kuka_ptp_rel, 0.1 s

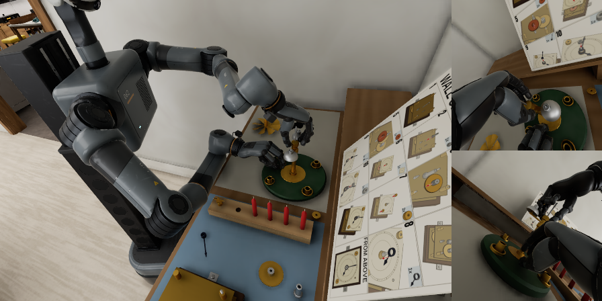R joints 40 41 -81 107 -31 -102 108, 563 -123 42, 64 -32 -70, 63 -32 71, 11, tips 17 33 124, 25 61 124, 6 61 124, -13 40 67. L joints 83 12 -68 79 44 -94 92, 607 -150 160, -1 -2 -100, -98 -21 1, 24, tips 16 -27 124, 25 -67 124, 6 -67 125, -13 -40 66. Torso joints 563. Base. Camera 475 -691 629, -11 74 -66, 99 2 -14

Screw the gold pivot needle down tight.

R: GRIP(24.9)
L: PTP_REL {A1 0.11, A2 -0.13, A3 0.12, A4 -0.29, A5 0.12, A6 -0.12, A7 0.12}
L: GRIP(23.9)
